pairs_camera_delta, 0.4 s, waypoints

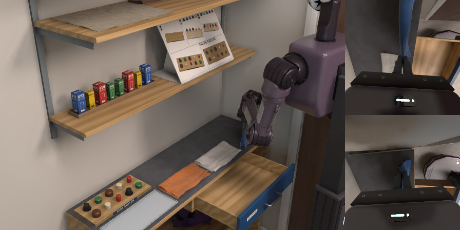R 506 12 2257, -7 79 61, 75 44 -49, 4. L 377 81 2125, -8 80 60, 74 45 -49, 4. Base. Camera 1966, -1 -89 -45

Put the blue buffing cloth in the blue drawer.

R: position x=+12 y=+83 z=-132 rotation rx=-3.0 ry=-0.4 rz=+0.8 grip=+3 | L: position x=+12 y=+83 z=-131 rotation rx=-2.6 ry=-0.3 rz=-0.2 grip=+2 | base forward=+0 left=+0 turn_left=+0.0
